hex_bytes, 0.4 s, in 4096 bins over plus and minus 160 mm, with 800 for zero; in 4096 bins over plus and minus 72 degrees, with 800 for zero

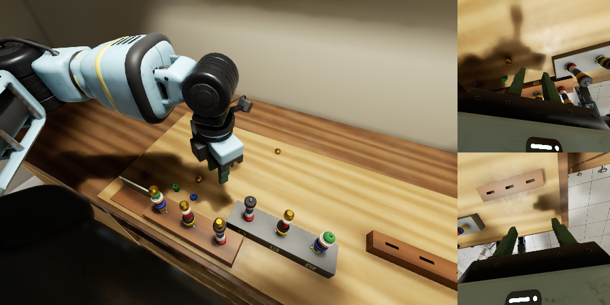R 402 308 13, -1 100 0, 89 0 -46, 70. L -24 353 267, 0 100 1, 57 0 -82, 34. Base. Camera 1270, 0 74 68, 100 0 0

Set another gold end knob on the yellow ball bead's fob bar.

8008008008008008005C079362D8FE80280F2F0B1A800800800
